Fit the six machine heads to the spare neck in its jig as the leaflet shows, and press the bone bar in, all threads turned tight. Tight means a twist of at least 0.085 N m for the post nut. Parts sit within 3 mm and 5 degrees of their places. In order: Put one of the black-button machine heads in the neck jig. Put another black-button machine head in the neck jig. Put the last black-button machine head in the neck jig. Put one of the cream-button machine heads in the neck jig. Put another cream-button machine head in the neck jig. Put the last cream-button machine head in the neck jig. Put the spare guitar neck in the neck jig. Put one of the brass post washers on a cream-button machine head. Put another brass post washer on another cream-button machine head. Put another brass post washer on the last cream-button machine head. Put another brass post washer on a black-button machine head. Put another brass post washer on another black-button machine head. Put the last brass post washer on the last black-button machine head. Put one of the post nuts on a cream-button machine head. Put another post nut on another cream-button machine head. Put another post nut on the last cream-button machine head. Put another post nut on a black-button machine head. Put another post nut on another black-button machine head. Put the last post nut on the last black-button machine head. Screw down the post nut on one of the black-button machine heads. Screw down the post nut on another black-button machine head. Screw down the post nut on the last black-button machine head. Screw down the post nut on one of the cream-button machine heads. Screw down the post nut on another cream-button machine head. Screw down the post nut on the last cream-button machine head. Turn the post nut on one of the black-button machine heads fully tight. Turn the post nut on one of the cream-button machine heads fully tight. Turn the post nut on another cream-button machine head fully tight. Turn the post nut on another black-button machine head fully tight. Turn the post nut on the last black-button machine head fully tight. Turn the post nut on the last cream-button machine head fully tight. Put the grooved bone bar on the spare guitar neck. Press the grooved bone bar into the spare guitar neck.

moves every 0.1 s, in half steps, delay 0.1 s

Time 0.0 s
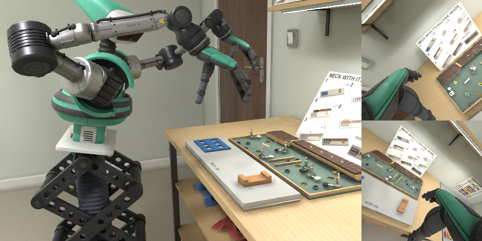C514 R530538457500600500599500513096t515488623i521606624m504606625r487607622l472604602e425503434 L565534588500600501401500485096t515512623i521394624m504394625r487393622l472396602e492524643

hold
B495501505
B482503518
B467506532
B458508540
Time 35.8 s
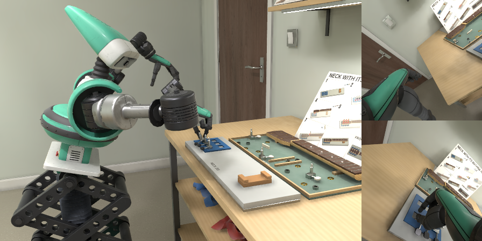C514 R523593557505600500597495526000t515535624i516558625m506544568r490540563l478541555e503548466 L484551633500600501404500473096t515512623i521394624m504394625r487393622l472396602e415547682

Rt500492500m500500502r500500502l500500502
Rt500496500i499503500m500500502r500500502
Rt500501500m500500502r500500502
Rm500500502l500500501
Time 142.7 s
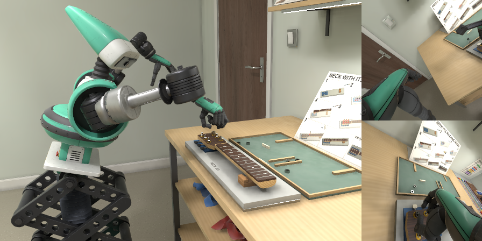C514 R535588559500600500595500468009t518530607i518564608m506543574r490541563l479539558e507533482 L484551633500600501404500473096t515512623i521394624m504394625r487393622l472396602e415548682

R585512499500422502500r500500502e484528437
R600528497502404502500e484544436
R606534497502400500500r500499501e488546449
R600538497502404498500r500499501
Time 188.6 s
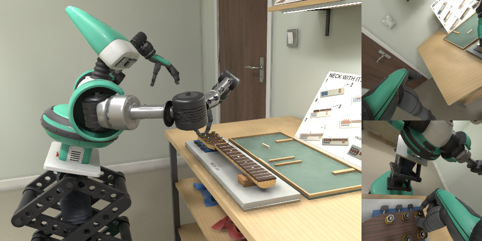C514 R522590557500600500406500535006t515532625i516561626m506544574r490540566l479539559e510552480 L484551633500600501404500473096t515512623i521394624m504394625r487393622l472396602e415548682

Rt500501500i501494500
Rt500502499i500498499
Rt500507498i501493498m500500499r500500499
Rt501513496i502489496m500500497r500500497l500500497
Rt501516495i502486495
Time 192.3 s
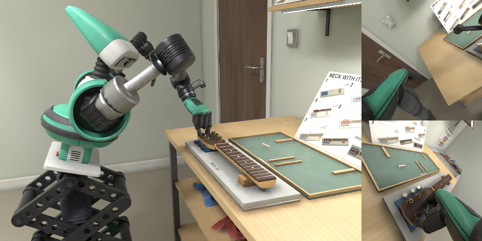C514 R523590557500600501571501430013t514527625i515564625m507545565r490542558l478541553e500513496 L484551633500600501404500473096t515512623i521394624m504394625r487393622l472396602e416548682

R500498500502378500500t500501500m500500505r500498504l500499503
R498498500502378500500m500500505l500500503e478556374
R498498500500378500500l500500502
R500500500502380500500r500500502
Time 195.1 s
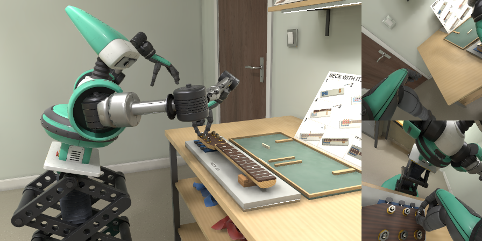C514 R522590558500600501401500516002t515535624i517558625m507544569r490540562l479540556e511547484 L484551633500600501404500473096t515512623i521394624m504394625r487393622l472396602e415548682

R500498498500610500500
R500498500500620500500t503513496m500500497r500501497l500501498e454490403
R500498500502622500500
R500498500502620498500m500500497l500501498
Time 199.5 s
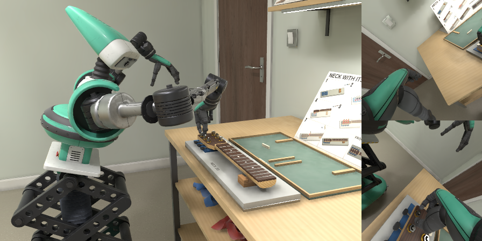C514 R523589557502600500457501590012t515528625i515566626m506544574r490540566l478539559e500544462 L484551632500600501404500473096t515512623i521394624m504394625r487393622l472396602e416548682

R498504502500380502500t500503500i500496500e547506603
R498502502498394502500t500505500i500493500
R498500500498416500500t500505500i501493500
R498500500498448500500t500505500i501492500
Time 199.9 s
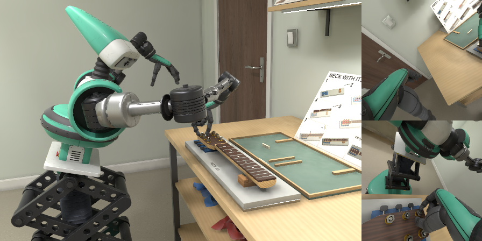C514 R523590557500600502405500531008t515530625i515563626m506544574r490540566l478539559e509546480 L484551633500600501404500473096t515512623i521394624m504394625r487393622l472396602e416548682

Rt500505500i501493500
Rt500502499i500495498
R500500498498500500500t500507497i501490496m500500498r500500498l501500499
Rt501513495i503485493m500500497r500500497l501500497
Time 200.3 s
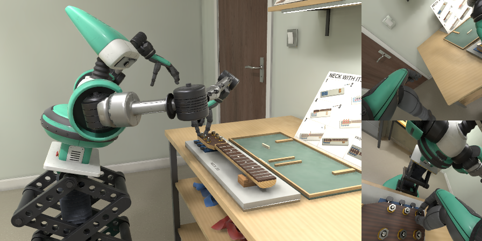C514 R522590558500600501400500508003t515533625i516559627m506544574r490540566l478539559e511547486 L484551632500600501404500473096t515512623i521394624m504394625r487393622l472396602e416548682

Rt501515495i503485494m500500497
Rm500500497r500500497
R500498500500516500500m500500497r500500497l501501498
R500498500500542500500m500500497l501501498e490492465
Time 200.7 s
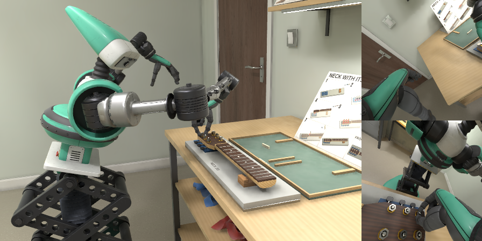C514 R522590557500600501400500508002t515534624i517558626m506544571r490540563l479539556e511547486 L484551633500600501404500473096t515512623i521394624m504394625r487393622l472396602e416548682

R500498500500574500500t502514496m500500497r500500497l500500498
R500498500500600500500m500500497l500500498
R500500500500616500500m500500497r500501497l500500498e457498401
R500500500502622500500
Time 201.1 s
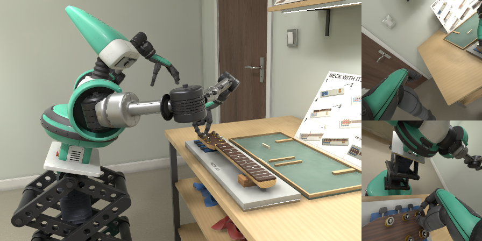C514 R522590558500600500419500559002t514534624i517557626m507544566r490540559l479540553e506546471 L484551633500600501404500473096t515512623i521394624m504394625r487393622l472396602e416548682

R500500500502622500500t504514496m500500497r500501498l500501498e444486410
R502500498502620500500
R500500498502614500500
R500500500502606500500m500501499r499501499l500501499
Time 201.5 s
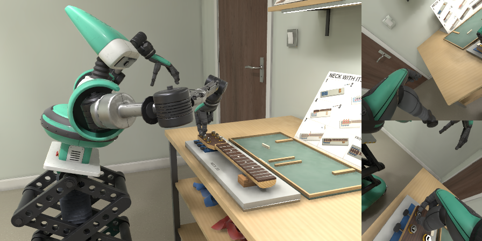C514 R523590558500600499479500598002t514534624i517557626m507544564r490541557l478541551e498544459 L484551632500600501404500473096t515512623i521394624m504394625r487393622l472396602e415548682

R500500500502600498500e477476479
R500498500500598498500
R498498500500598498500t504515495r500502499
R498500500500602500500
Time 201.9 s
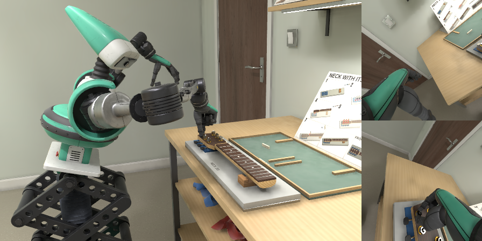C514 R523590557500600500547500588003t515534624i517557626m507545563r490542556l478542551e493540454 L484551632500600501404500473096t515512623i521394624m504394625r487393622l472396602e416548682

R500500500500612500500
R500500500500620498500
R500498500498622498500
R500498500498622498500e545454619
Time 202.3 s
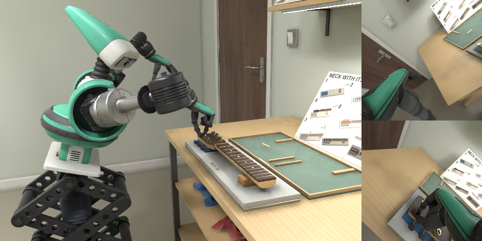C514 R523590557499600502598500522003t515534624i517557626m507545563r490543556l478542550e501532468 L484551632500600501404500473096t515512623i521394624m504394625r487393622l472396602e416548682

R500498500498624500500e536458625
R498500500496624500500e518446625
R498500500496622500500e493428624
R500500498496614499500e477424608
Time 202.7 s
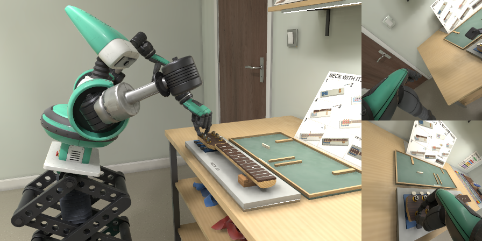C514 R523590557499600502587502451003t515534624i517557626m507545563r490543556l478542550e506525486 L484551632500600501404500473096t515512623i521394624m504394625r487393622l472396602e416548682

R500498498498598500500e476446584
R502498498498572500500t503508498i500492498e485472554
R502498498498540500500t500501500i500499500
R500500498498516500500t500499500i500501500
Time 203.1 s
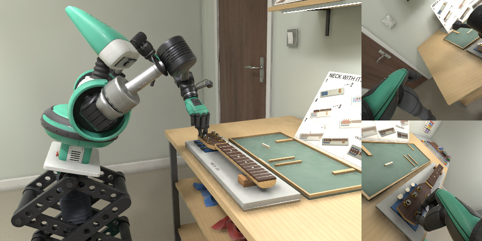C514 R522590557500600501538501408003t515533624i517557626m507545563r490543556l478542550e502514502 L484551633500600501404500473096t515512623i521394624m504394625r487393622l472396602e416548682

R500500498t500499500i500502500
R500498500500488502500t501499500i500502500
R500498500500460500500t501498500i500503500
R500498500500428500500t501495499i499507499m500500502r500499502l500499501
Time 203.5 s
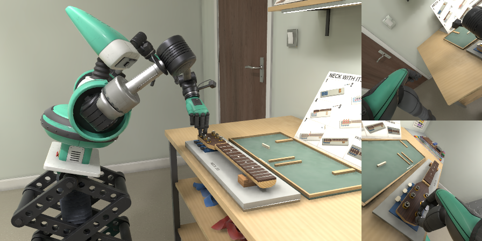C514 R522590557500600501534501406007t514530625i517559626m507545563r490543556l478542550e502514503 L484551633500600501404500473096t515512623i521394624m504394625r487393622l472396602e416548682

R500496500500402500500m500499507r500498506l501498505e486484437
R500494500500386500500t500499500m500499505r500498504l500498504
R500494500500378500500m500499507r500497504l501498506
R498498502500378500500m500499505r500498504
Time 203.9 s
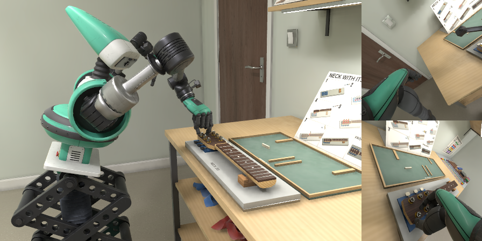C514 R523589557500600500587500451013t515527624i516566625m507544568r490541560l478540555e499513487 L484551633500600501404500473096t515512623i521394624m504394625r487393622l472396602e416548682

R498500502502378500500m500500505l501500504e484558371
R498500500502378500500l500500502
R500500498502380500500r500500502
R500498500502386500500l500500501
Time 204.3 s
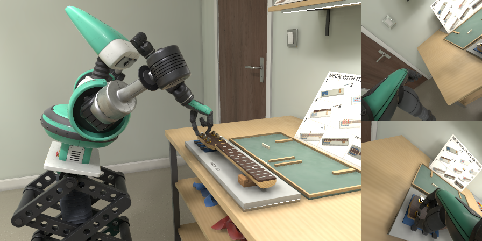C514 R523589558500600500597500523012t515528625i516566625m507544573r490539564l479539559e496522468 L484551633500600501404500473096t515512623i521394624m504394625r487393622l472396602e416548682

R500498500502396500500r500501501e472548437
R500498502502402502500r500501501
R500500502502406502500
R500500502502406502500e516552496
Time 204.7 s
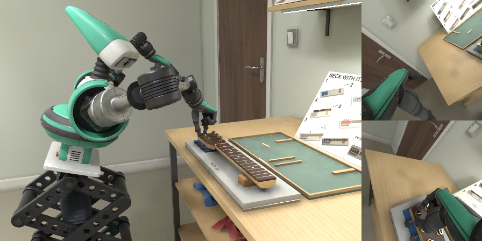C514 R523589557501600499556500583012t515528625i516566625m507544574r490540565l479539560e491532455 L484551632500600501404500473096t515512623i521394624m504394625r487393622l472396602e416548682

R500500500502404502500e530566510 Le500500498
R500500500500394502500
R500500500500384502500
R498502502500378502500
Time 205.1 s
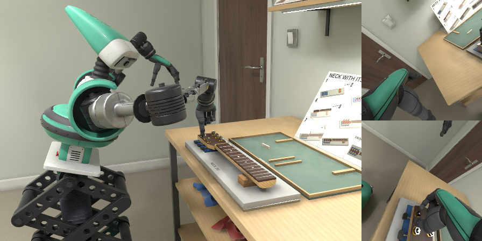C514 R523589557501600500492500600012t515528625i516566625m507544574r490540566l479539560e496542457 L484551632500600501404500473096t515512623i521394624m504394625r487393622l472396602e416548682

R498502502500378504500
R498502500500378502500e552514596
R498502500498380502500t500504500i499499501
R498502500498396502500t500506500i499497501e534498591
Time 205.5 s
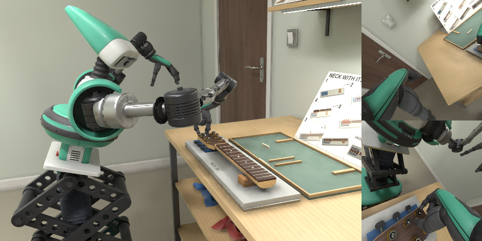C514 R523590557501600501421500561012t515528625i516566625m507544574r490540566l479539560e506547472 L484551633500600501404500473096t515512623i521394624m504394625r487393622l472396602e416548682

R498502500498420502500t500506500i500496500 Le494496501
R498500500498456500500t500505500i501493500
Rt500505500i501494500
Rt500501500i501495500
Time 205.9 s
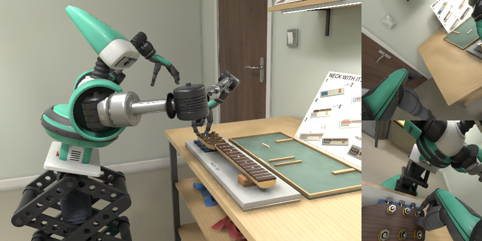C514 R522590558500600502400499509005t515533625i515562626m507544574r490540566l479539560e511546486 L484551633500600501404501473096t515512623i521394624m504394625r487393622l472396602e415548682

Rt500503499i500498499
R500500500t501509497i501493497r500500499l500500499
R500500500500504500500t502515495i502488496m500500497r500500497l501500497
R500500498500528500500t502517494i503485495
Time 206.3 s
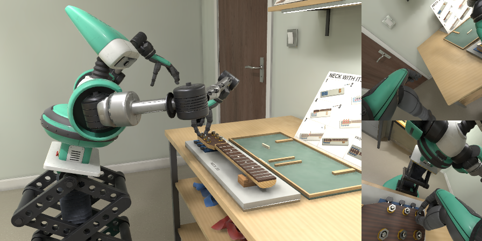C514 R522590558500600501400500509003t515534625i516559625m507544574r490540566l479539560e511546486 L484551633500600501404500473096t515512623i521394624m504394625r487393622l472396602e415548682

R500500498500556500500i502485495m500500497r500500497
R500500498500588500500m500500497r500500497l501500497
R500500500500610500500t503515495m500500497e464496408
R500500500500620500500m500500497r500500497
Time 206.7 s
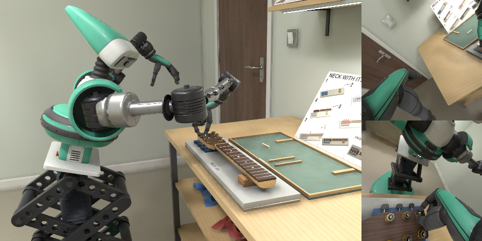C514 R522590557500600500413500550001t514535624i516558625m507544569r490540561l479539556e507547473 L484551633500600501404500473096t515512623i521394624m504394625r487393622l472396602e415548682

R500500500502622500500m500500497r500500497l500500498
R500500500502620500500e445488418
R500500500502618500500m500500497r500501498l500501498
R500500500502610498500
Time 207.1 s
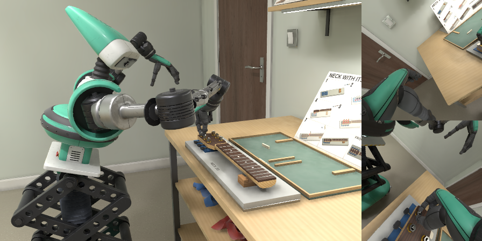C514 R523590557500600500469500595002t514535624i516558625m507544566r490540559l479539553e499545460 L484551632500600501404500473096t515512623i521394624m504394625r487393622l472396602e416548682

R500500500502604498500m500500497r499501498l500501499e468474468
R500500500500600500500
R500500500500600500500
R500500500500602498500m500501499r500502499l500501499
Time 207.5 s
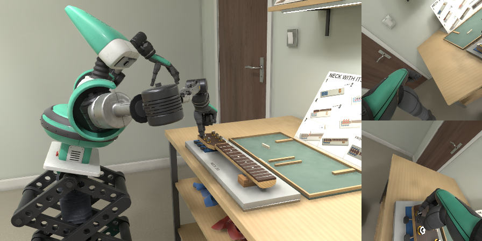C514 R523590557499600500548500588002t514535624i516558625m507544563r490541557l479541552e493539454 L484551632500600501404500473096t515512623i521394624m504394625r487393622l472396602e415548682

R500500500500610498500
R502500500500618498500
R502500500498622498500
R502500500498622500500e549456617
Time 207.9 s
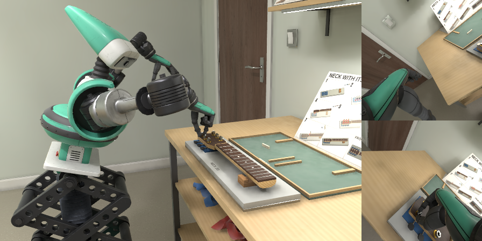C514 R523590557499600502592500540002t514535624i516558625m507545562r490543556l478541551e498535461 L484551632500600501404500473096t515512623i521394624m504394625r487393622l472396602e415548682

R502500500498622500500
R500500500496622500500e528458624
R498500498496622500500e507442620
R500500498496620500500t505516495i502487495e482420615
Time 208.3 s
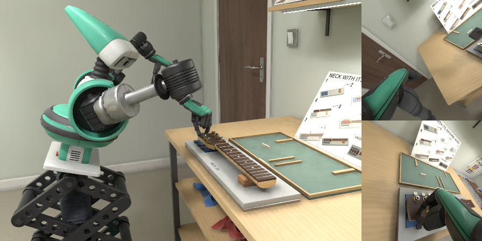C514 R523590557500600502586501450002t514534624i516558625m507545562r490543556l478542551e506524489 L484551632500600501404500473096t515512623i521394624m504394625r487393622l472396602e416548682

R500500498496606500500e472426596
R502498498496584500500t504512497i502490497e477452571
R502498498498552500500t501504499i500497499
R502500498498524502500t499500500i500501500
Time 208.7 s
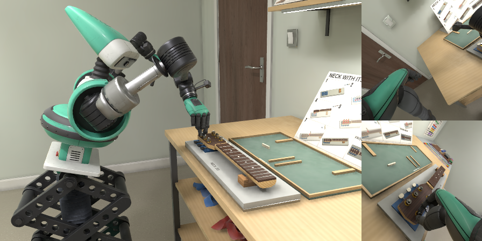C514 R522590558501600501542501409003t514534625i516558625m507545562r490543556l478542551e502515502 L484551633500600501404501473096t515512623i521394624m504394625r487393622l472396602e416548682

Rt500499500
R500498498t501499500i500502500
R500486500500500500500t501498500i500503500e492488499
R500474500t501495499i499506500m500500502r500499501l500499501
